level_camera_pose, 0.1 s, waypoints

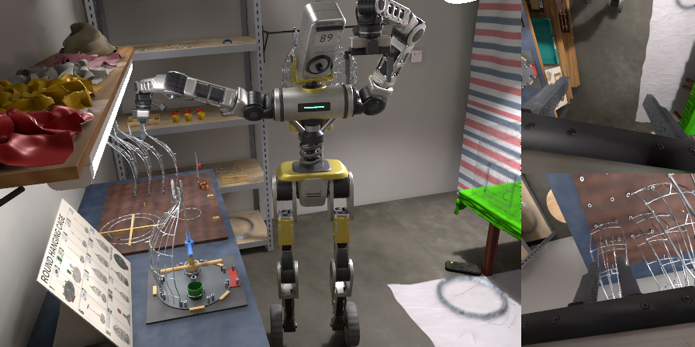R -539 549 1820, -15 99 -3, 21 0 -98, 27. L 304 260 1314, 0 100 0, 100 0 -2, 110. Base. Camera 791, -2 38 92, 100 6 0
R365637705485599497521500402027 L576565578500600500600500498110 B500500500

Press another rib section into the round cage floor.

R364641705485599496521499402027 B501500500
